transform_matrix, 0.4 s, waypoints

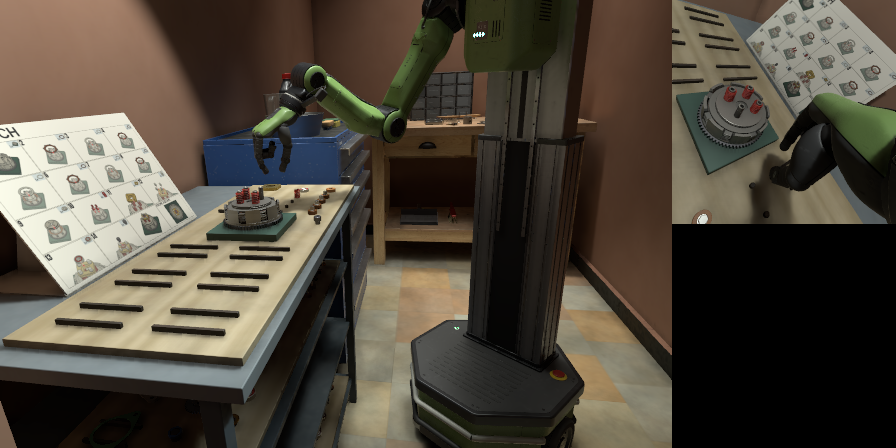R 605 -242 948, 1 0 -100, 96 -28 1, 13, tips 15 27 124, 15 66 125, 7 43 74, -10 40 66. Base. Camera 1108 610 1121, -59 -74 -31, -77 64 -5
matrix: 0.279 0.960 0.008 0.605 0.960 -0.279 0.000 -0.242 0.002 0.008 -1.000 0.948; gripper: 0.013; thumb: 0.015 0.027 0.124; index: 0.015 0.066 0.125; middle: 0.007 0.043 0.074; ring: -0.010 0.040 0.066
base: 0.000 0.000 0.000

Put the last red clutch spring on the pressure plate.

matrix: 0.655 0.756 0.002 0.482 0.756 -0.655 -0.009 -0.339 -0.006 0.007 -1.000 0.907; thumb: 0.015 0.026 0.124; index: 0.015 0.065 0.125
